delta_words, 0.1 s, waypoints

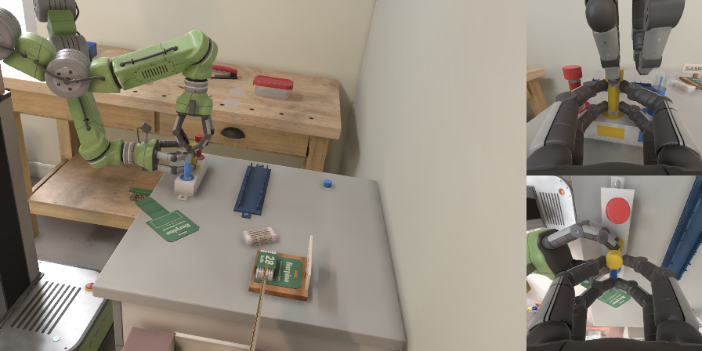R -126 565 1105, -1 99 -11, 100 0 -5, 18, tips 18 -16 147, 18 18 147, -18 6 142, -18 -6 142. L -129 611 1121, 100 0 3, 3 0 -100, 12, tips 18 13 146, 18 -15 146, -18 -14 146, -18 13 146. Base. Camera 679, 6 50 87, 99 -11 0

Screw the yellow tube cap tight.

R left 2 away 1 cw 5 close 14t500512495i500483494m500496499r500504499 L down 1 near 1 cw 1 tipleft 1 close 12t500491496i500514494m500516494r500484494 B500500500
